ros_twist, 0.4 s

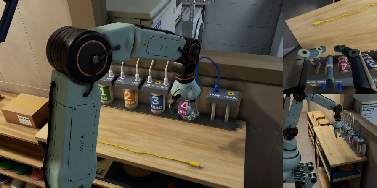R 399 -193 152, 0 -8 -100, 70 71 -6, 25, tips 0 -20 146, 18 10 147, -18 10 146. Base. Camera -277 -303 718, 76 31 -57, 34 -94 -5

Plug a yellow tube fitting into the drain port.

twist: {linear: {x: -0.095, y: -0.036, z: -0.058}, angular: {x: -0.19, y: 0.15, z: 0.63}}
gripper: {position: 0.025}
thumb: {thumb_x: 0.000, thumb_y: 0.000, thumb_z: 0.000}
index: {index_x: 0.000, index_y: 0.000, index_z: 0.000}
middle: {middle_x: 0.000, middle_y: 0.000, middle_z: 0.000}
cmd_vel: {linear: {x: 0.000, y: 0.000}, angular: {z: 0.000}}
